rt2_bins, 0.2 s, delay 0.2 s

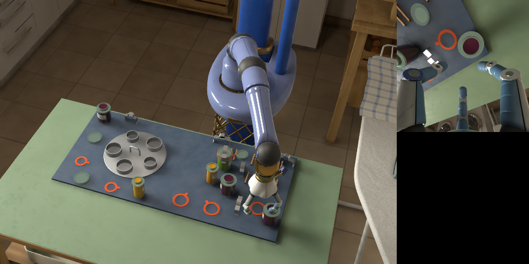R 648 230 125, 0 0 -100, 90 44 0, 65, tips 0 -41 147, 35 20 146, -35 20 146. Base. Camera 1719 328 1537, -67 -20 -72, -31 95 3

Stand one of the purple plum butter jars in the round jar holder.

0 122 133 121 128 128 128 138 128 128 128 128 128 128 128 128 128 128 128 128
